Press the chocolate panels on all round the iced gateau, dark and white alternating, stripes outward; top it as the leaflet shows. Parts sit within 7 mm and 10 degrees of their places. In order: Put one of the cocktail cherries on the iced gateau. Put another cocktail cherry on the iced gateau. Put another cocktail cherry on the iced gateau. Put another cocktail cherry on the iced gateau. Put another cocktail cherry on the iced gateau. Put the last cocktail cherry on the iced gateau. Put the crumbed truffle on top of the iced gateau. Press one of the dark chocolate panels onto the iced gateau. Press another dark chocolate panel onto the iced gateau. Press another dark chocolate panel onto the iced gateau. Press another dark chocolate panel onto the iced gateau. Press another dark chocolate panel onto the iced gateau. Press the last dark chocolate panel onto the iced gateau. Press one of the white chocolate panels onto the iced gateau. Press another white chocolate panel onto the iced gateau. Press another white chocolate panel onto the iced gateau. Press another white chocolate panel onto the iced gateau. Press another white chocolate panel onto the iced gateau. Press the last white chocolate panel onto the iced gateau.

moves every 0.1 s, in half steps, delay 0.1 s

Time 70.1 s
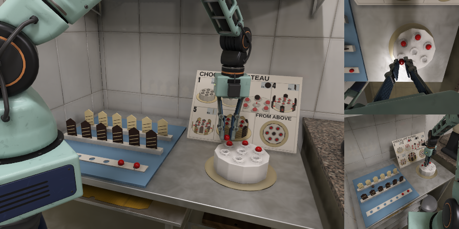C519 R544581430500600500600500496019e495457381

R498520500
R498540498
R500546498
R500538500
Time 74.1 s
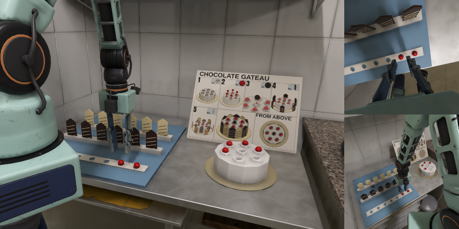C519 R461594431500600500595500470034e454443398

R497540503
R499544504
R500536502
R500526500
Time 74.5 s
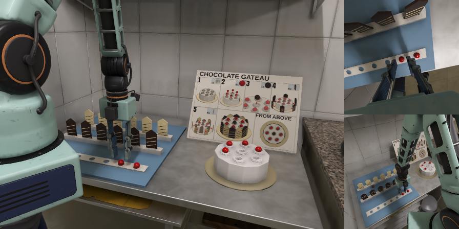C519 R460601432500600500595500470034e455447404

R500518498
R500510498
hold
R500500500
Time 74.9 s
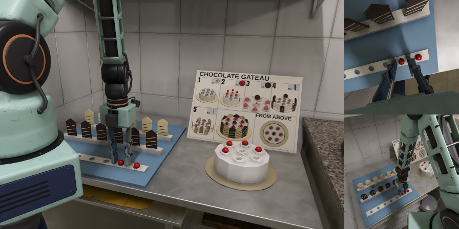C519 R460605432500600500595500470034e456451408

hold
R500500500500500500483
hold
hold
hold
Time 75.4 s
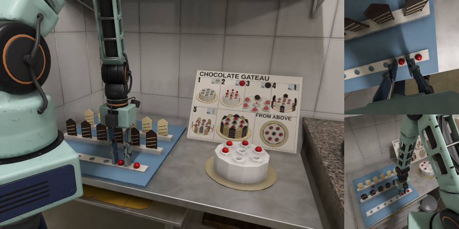C519 R460605432500600500595500470026e456451408

R502494500
R513470499
R529446496
R566442489
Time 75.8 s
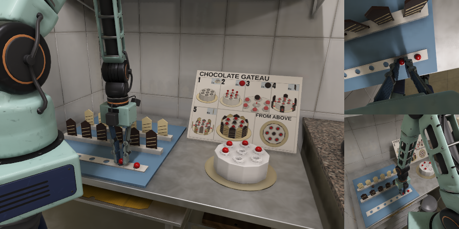C519 R461603432500600500595500470019e456449405

R601452487
R620462485
R627468482
R625474481
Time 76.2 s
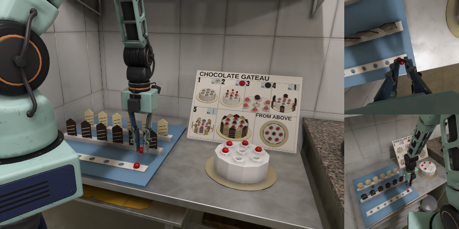C519 R481591429500600500595500470019e467443392

R624476483
R627476482
R625476481
R625478481
